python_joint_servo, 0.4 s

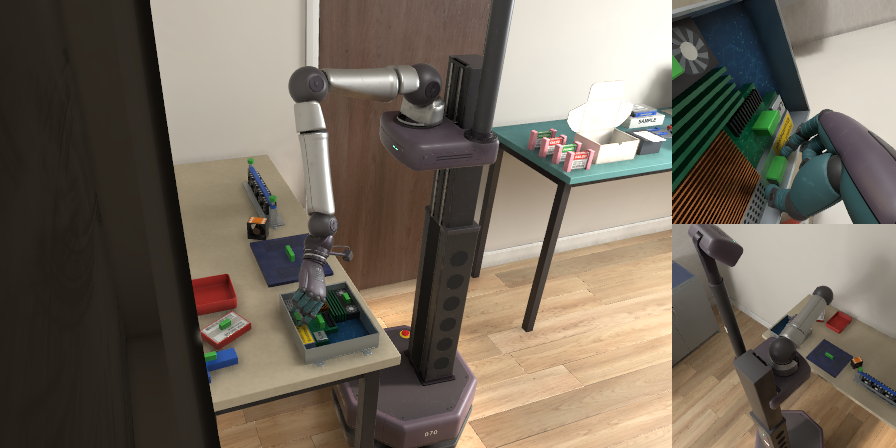R joints -12 84 24 91 -25 -31 -75, 489 346 891, 56 6 -83, -10 99 0, 21, tips 15 22 124, 15 72 125, 7 45 63, -10 43 56, -22 42 51. Torso joints 940. Base. Camera 728 1423 1801, -25 -83 -50, -96 27 3
arm.servo_j([-0.215, 1.473, 0.424, 1.585, -0.430, -0.533, -1.306])
arm.gripper.move(0.021)
arm.move_thumb(0.015, 0.022, 0.124)
arm.move_index(0.015, 0.072, 0.125)
arm.move_middle(0.007, 0.045, 0.063)
arm.move_ring(-0.010, 0.043, 0.056)
arm.move_little(-0.022, 0.042, 0.051)
torso.move(0.940)
base.move(0.000, 0.000, 0.000)

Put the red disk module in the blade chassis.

arm.servo_j([-0.214, 1.434, 0.426, 1.616, -0.416, -0.528, -1.304])
arm.gripper.move(0.022)
arm.move_thumb(0.015, 0.021, 0.124)
arm.move_index(0.015, 0.073, 0.125)
arm.move_middle(0.006, 0.043, 0.073)
arm.move_ring(-0.010, 0.041, 0.064)
arm.move_little(-0.022, 0.040, 0.056)
